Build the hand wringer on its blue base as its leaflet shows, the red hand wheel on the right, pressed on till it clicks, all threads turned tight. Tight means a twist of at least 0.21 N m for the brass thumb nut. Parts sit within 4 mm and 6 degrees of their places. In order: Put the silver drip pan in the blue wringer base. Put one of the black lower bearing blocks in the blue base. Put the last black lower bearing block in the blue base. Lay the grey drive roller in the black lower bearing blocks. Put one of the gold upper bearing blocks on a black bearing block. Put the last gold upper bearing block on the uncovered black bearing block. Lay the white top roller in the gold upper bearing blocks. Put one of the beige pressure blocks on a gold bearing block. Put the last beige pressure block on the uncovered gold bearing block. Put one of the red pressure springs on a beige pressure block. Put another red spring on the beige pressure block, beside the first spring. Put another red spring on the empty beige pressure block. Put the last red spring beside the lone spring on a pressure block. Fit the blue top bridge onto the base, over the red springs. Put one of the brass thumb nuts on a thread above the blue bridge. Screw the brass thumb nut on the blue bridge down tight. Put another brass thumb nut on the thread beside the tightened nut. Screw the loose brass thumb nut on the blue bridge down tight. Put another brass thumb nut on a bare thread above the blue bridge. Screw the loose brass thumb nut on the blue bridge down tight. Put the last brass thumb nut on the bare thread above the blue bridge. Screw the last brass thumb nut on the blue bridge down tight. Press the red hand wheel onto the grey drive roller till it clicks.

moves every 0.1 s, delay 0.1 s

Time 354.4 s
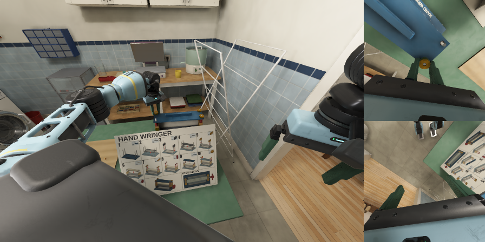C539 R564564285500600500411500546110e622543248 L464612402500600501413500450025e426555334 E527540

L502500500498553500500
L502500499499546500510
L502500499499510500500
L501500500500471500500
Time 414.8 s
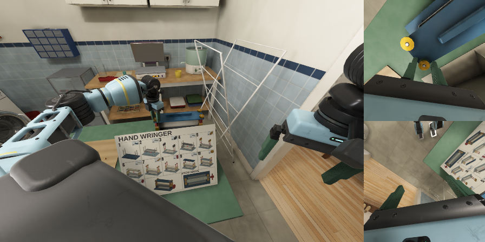C539 R564564285500600500411500546110e622543248 L466613387500600499583500444035e414557330 E527540

L500500500501444500500
L500500500501444500500e500498500
L500500500501444501500
L500499500501443501500
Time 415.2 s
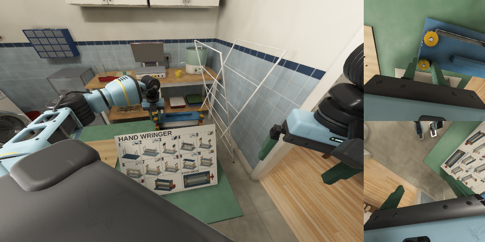C539 R564564285500600500411500545110e622543248 L466613387501600499597500523035e413558330 E527540

L500501499501443500500
L501500500501444500500
L500500501501444500500
L500500500501444501500
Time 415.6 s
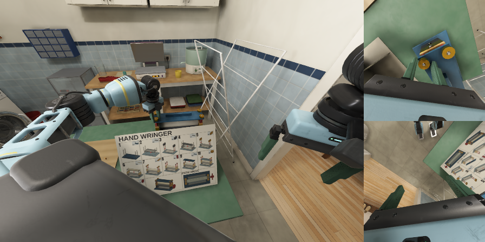C539 R564564285500600500411500546110e622544248 L466613387501600500538500592035e413558330 E527540

L500500500500448501500
L500500500500467500500
hold
L500500500500498500500
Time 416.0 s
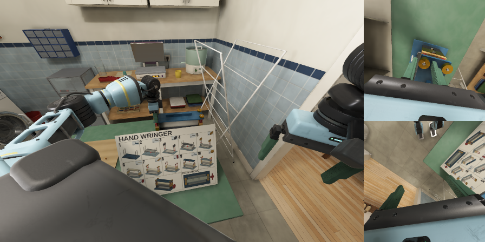C539 R564564285500600500411500546110e622544248 L466613387501600500481501598035e414559330 E527540

hold
hold
L500500500500522500484
L500500500500544500500
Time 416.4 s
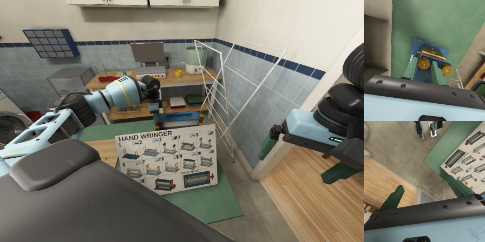C539 R564564285500600500411500546110e622544248 L466613387501600500479501598035e414559330 E527540

L500500500499553499500e499495501
L500500500499553499500
L499500500500553500500
L500500500500553500500
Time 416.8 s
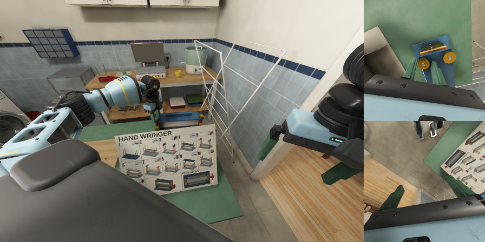C539 R564564285500600500411500546110e622544248 L466613387501600499547500588035e413558330 E527540

L501500501500553499500
L501500501499553499500
L501500501499553499500
L501500502500553499490
